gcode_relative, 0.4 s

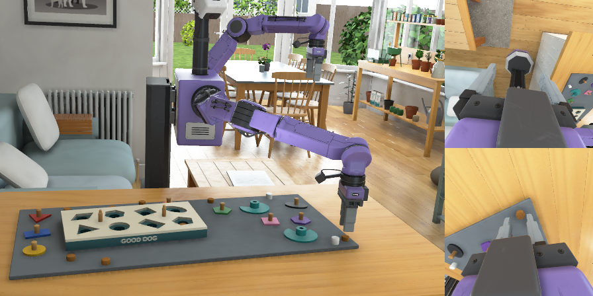R 418 -722 60, 0 0 -100, -11 -99 0, 33. L 530 94 367, 0 0 -100, 0 -100 0, 94. Base. Camera -147 -2098 658, 14 96 -26, 99 -13 5

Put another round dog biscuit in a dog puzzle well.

T1 G91 G1 X-1.3 Y-2.0 Z-17.1 A0.0 B0.0 C0.0 S28.5
